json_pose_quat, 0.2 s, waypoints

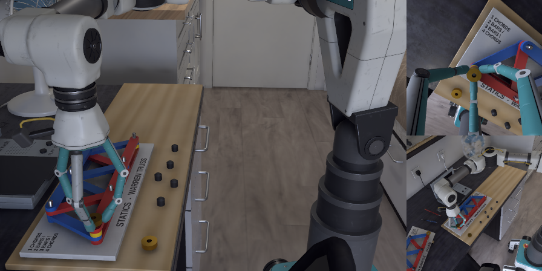R 566 168 72, 0 0 -100, -18 -98 0, 21, tips 0 -17 199, 14 8 199, -16 8 200. Base. Camera 495 778 513, -16 -88 -44, -98 19 0
{"arm": {"position": [0.566, 0.168, 0.072], "rotation": [0.002, -0.996, 0.091, -0.001], "gripper": 0.021, "thumb": [0.000, -0.017, 0.199], "index": [0.014, 0.008, 0.199], "middle": [-0.016, 0.008, 0.200]}, "base": [0.000, 0.000, 0.000]}

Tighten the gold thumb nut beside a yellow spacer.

{"arm": {"position": [0.565, 0.168, 0.072], "rotation": [0.002, -0.922, 0.386, -0.001], "gripper": 0.006, "thumb": [0.000, -0.007, 0.196], "index": [0.001, 0.006, 0.194], "middle": [-0.002, -0.002, 0.194]}}
